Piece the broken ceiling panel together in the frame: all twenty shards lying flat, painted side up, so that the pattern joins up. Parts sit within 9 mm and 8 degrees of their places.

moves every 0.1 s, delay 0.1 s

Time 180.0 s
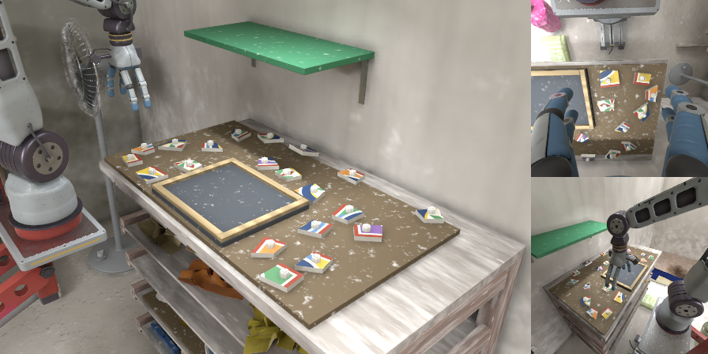C527 R406609588500600501438499578126t518426647i518574647m482574647r482426647e354516515

hold
B497500494
B491500480
B483500461
B475500445
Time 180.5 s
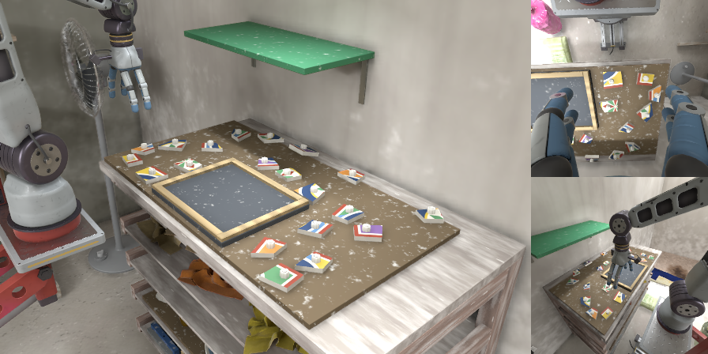C527 R409609581500600501442500581126t518426647i518574647m482574647r482426647e354516510

B471499436
B471497436
B475496444
B482497460
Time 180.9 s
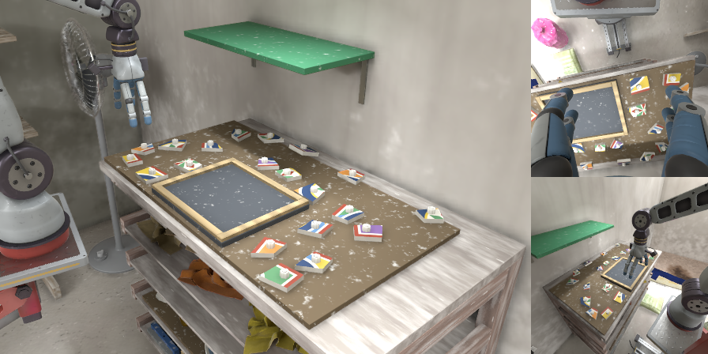C527 R416609554500600501456499590126t518426647i518574647m482574647r482426647e350516494

B491498479
hold
hold
hold
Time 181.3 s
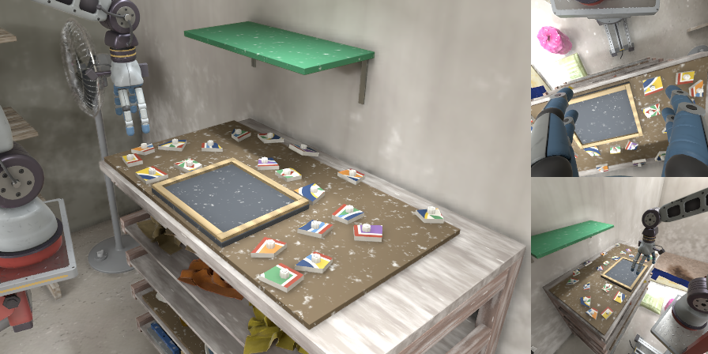C527 R417609548500600501460499592126t518426647i518574647m482574647r482426647e349516490

hold
hold
R500501500
R501505500e501505500
R501512501e502513500
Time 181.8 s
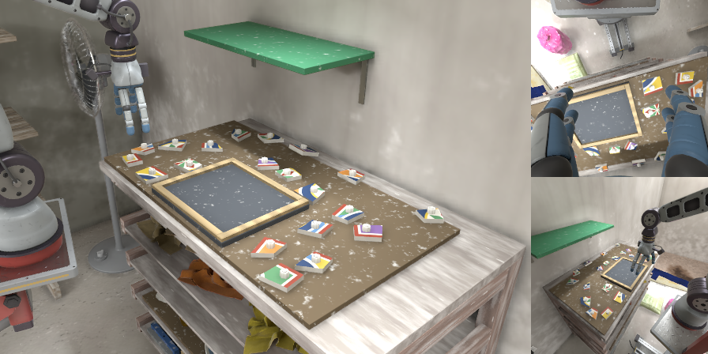C527 R417610548501600501460499592126t518426647i518574647m482574647r482426647e349517491

R501519501e502520499
R500524500e502523499
R500528500e503523499
R500526500e502523499
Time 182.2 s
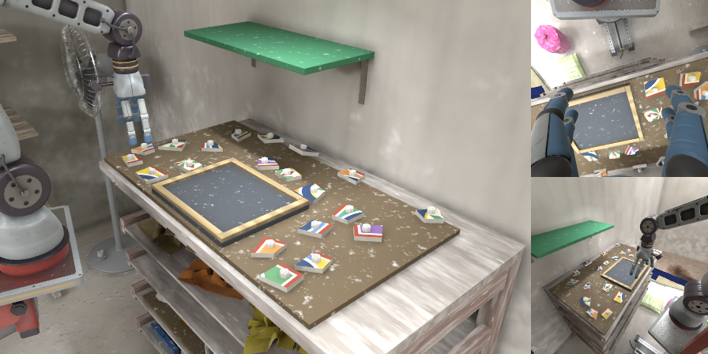C527 R418619548501600501460499592126t518426647i518574647m482574647r482426647e350525490

R500523500e501523498
R500521499e500523498
R500522500e501523498
R500523500e501523498
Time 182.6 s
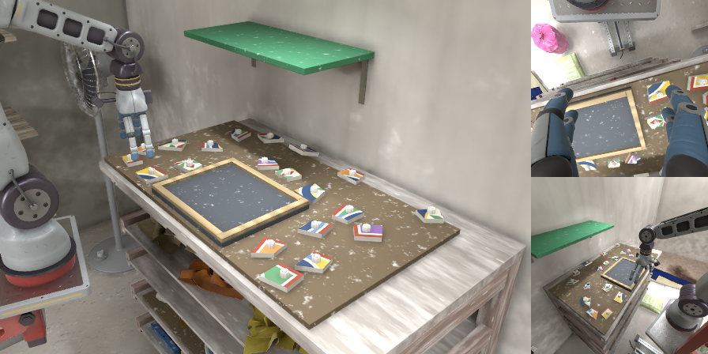C527 R418628548501600501460499592126t518426647i518574647m482574647r482426647e350534490

R499523500e500523498
R499522499e500523498
R499521500e500523498
R500522500e500523499
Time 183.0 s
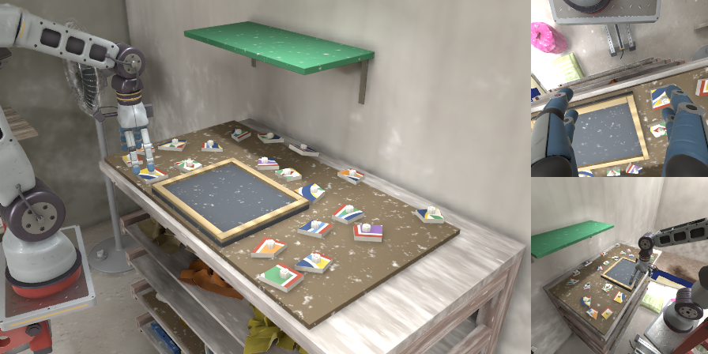C527 R418638548501600501460499592126t518426647i518574647m482574647r482426647e351544489

R500521500e500523498
R500517499e498523497
R499510500e498517497
hold
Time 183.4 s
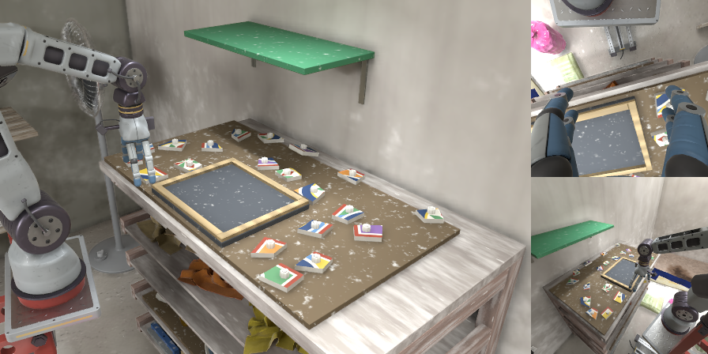C527 R417644548500600501460499592126t518426647i518574647m482574647r482426647e350553488

hold
hold
hold
hold
hold
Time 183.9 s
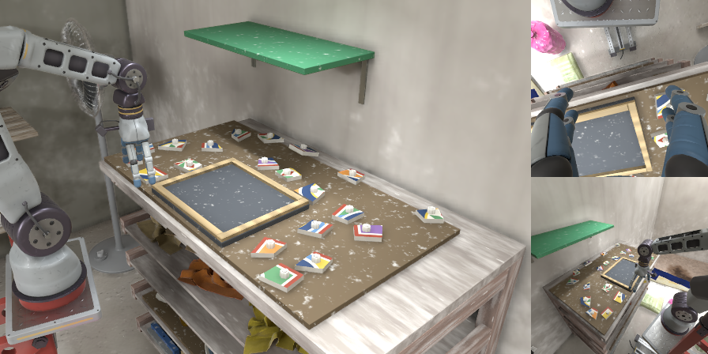C527 R417644548500600501460499592126t518426647i518574647m482574647r482426647e350553488

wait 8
R499499502t500503500i500497500m500497500r500503500
R499499504t500507500i500494500m500494500r500506500
R497499509500501500500t500509500i500491500m500491500r500509500
R496500514500503500500t500510500i500490500m500490500r500510500
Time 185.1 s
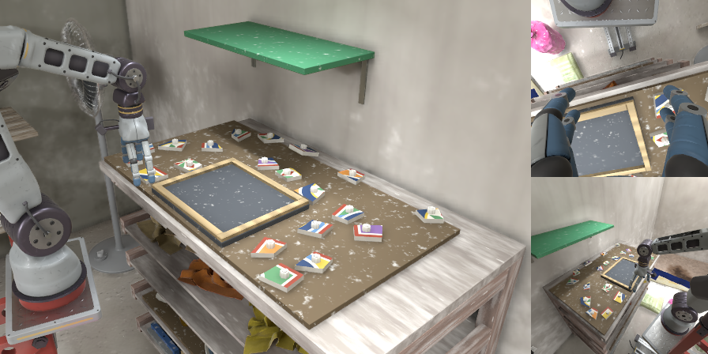C527 R417644550500600501460499592119t518433647i518567647m482567647r482433647e351553488

R495501519500506500500t500509500i500489500m500489500r500511500
R494502521500509500500t500507500i500489500m500489500r500511500
R494503522500510500500t500505500i500489500m500489500r500511500
R494503522500511500500t500505500i500489500m500489500r500511500
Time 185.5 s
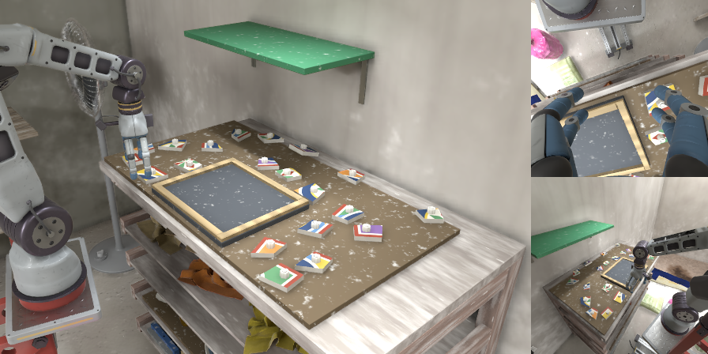C527 R414645558501600500470500595095t518443647i518554647m482554647r482446647e356552490

R494504522500512500500t500506500i500489499m500489499r500511499
R493504521500512500500t500507500i500489495m500489495r500511495
R494505520500513500500t500508500i500489490m500489490r500511490
R494505520501513500500t500509498i500489486m500489486r500511486
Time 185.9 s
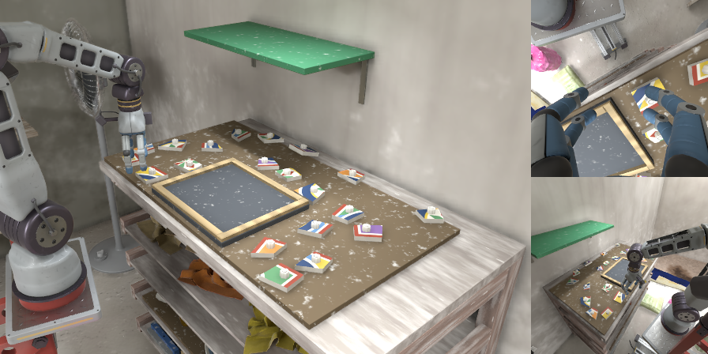C527 R412646567501600500487500599073t518451647i518540642m482540642r482460642e361551495

R494505520501513500500t500509494i500490488m500490488r500510488
R494505520500513500500t500509491i500490493m500490493r500510493
R494505519500514500500t500509488i500497497m500497497r500503497
R493505519500514500500t500509489i500497499m500497499r500503499
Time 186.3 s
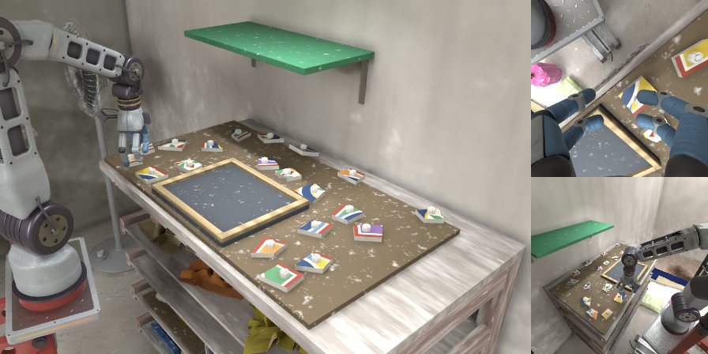C527 R410648575501600500506500600049t518463638i518528631m482528631r482472631e364551500

R493505519500513500500t500510493i500497500m500497500r500503500
R493505520500513500500t500508497
R494504519501514500500t500499503i500496499m500496499r500504499
R494505519501514500500t500502501i500488495m500488495r500512495
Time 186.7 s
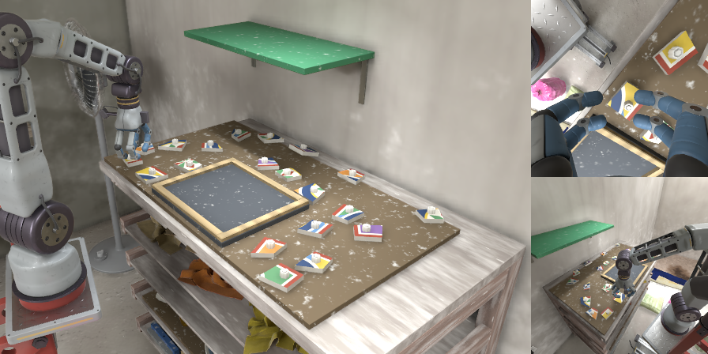C527 R407650583501600500525500597037t518472632i518525631m482525631r482475631e367551505

R493505519500513500500t500497499i500499500m500499500r500501500
R493505520500513500500t500501497i500502501m500502501r500498501
R493505521500513500500t500503498
R493505521500513500500i500503501m500503501r500497501
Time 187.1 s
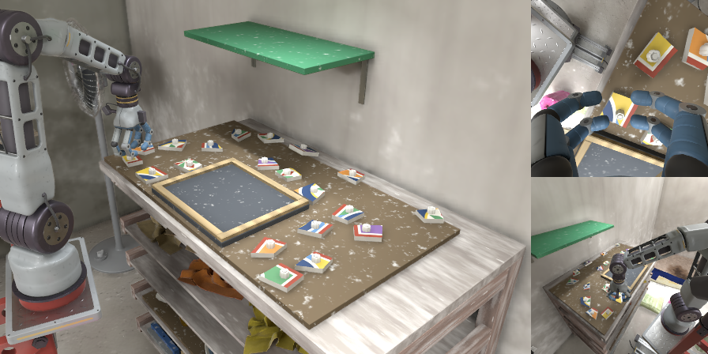C527 R404652591501600500543500590036t518472631i518524630m482524630r482476630e370551512

R492505521501512500500
R492506521501511500500
R492507522500511500500
R493508521500510501500
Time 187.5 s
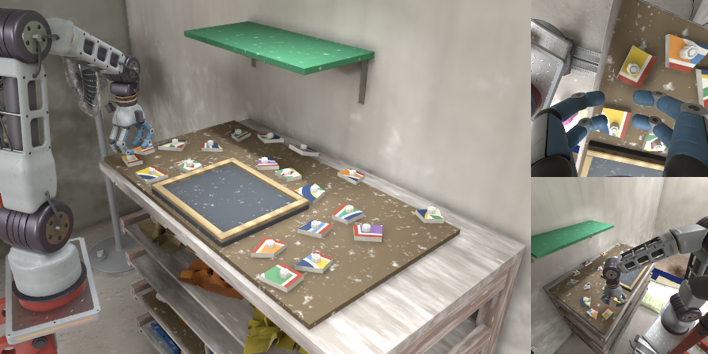C527 R401654599501600500557500582034t518475630i518525630m482525630r482475630e372552519

R494510517500508501500
R495510513501505500500
R497509508
R499506503
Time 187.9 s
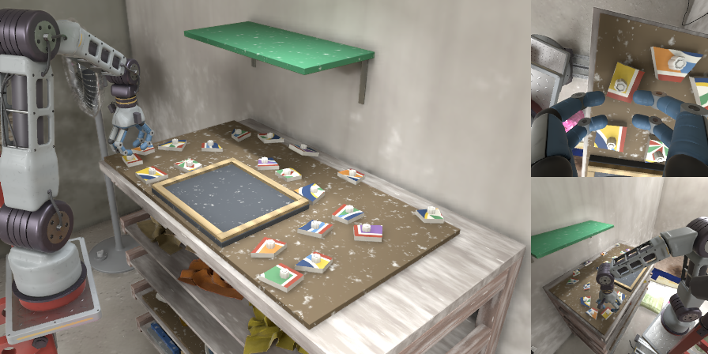C527 R399658605500600500563500577034t518475630i518525630m482525630r482475630e373553525

hold
R500502500
hold
hold
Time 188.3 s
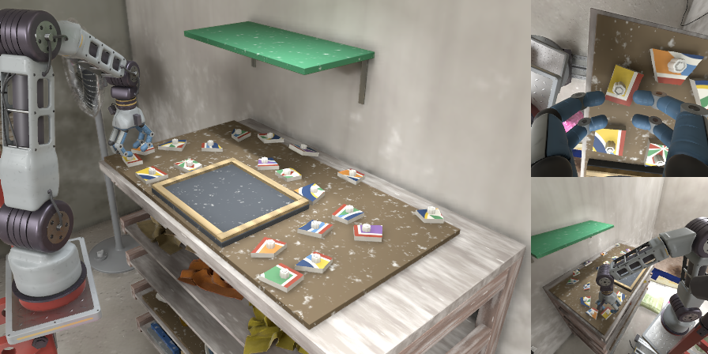C527 R399659605500600500563500578034t518475630i518525630m482525630r482475630e373554525

hold
R500505500t500505500i500497500m500497500r500503500
R500510499t500506500i500495500m500495500r500505500
R500513499
R500512499t500503500i500495500m500495500r500505500
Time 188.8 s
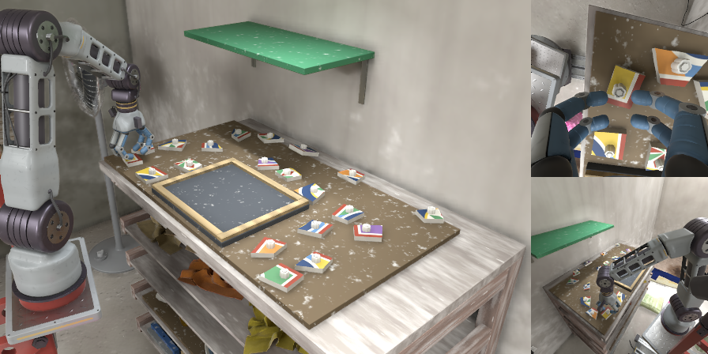C527 R399663605500600500563500578025t518480630i518521630m482521630r482479630e374554527

R501511500i500495500m500495500r500505500
R501509500t500502500i500495500m500495500r500505500
R500505500t500503500i500495500m500495500r500505500
Rt500503500i500495500m500495500r500505500
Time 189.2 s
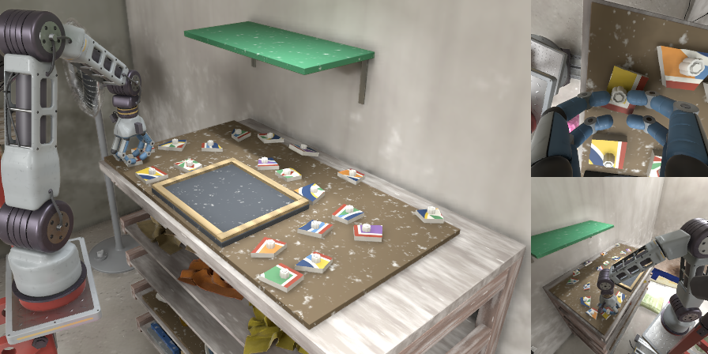C527 R399666605500600500563500578018t518482630i518516631m482515630r482485630e374554528

Rt500499500i500501500m500495500r500505500
R500501500t500498500i500501500m500495500r500505500
Rm500495500r500505500
Rm500495500r500505500
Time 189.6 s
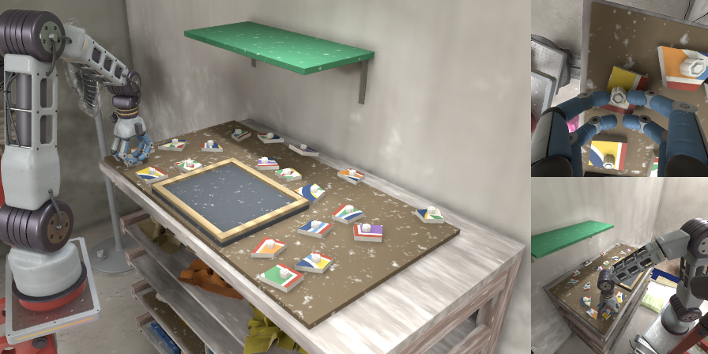C527 R399666605500600500563500578019t518481631i518516631m482510631r482490631e374554528

Rm500495500r500505500
Rt500504499i500497499m500498499r500502499
Rt500509497i500491496m500493495r500507495
Rt500512495i500485492m500487491r500512491
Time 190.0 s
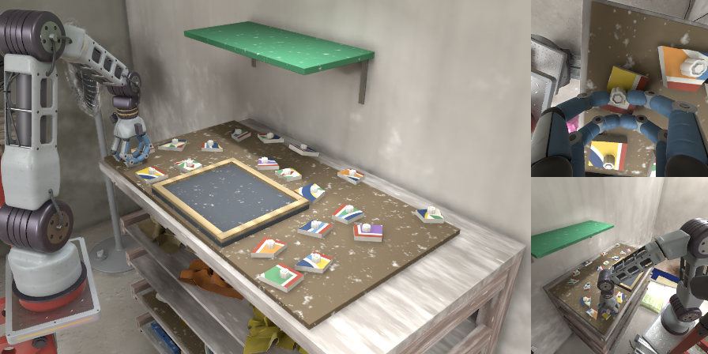C527 R399666605500600500563500578016t518483630i518515631m482506630r482494630e374554528

Rt500511495i500484491m500486491r500514491
Rt500511495i500483491
hold
R500496500m500486491r500514491
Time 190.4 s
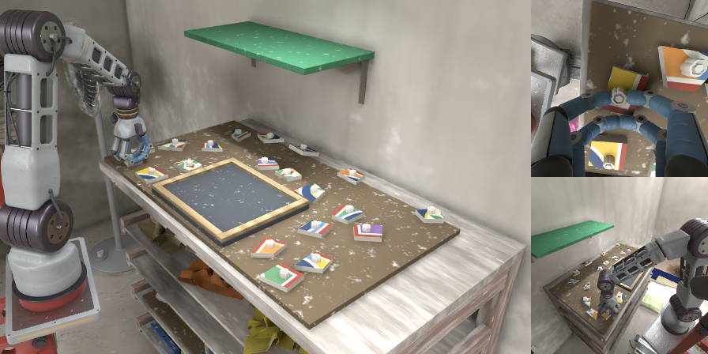C527 R399666605500600500563500578014t518485631i518515631m482506629r482494629e374554528

R500491500t500510494
R505483500500498500500
R514474498500493500500
R529472495500485500500
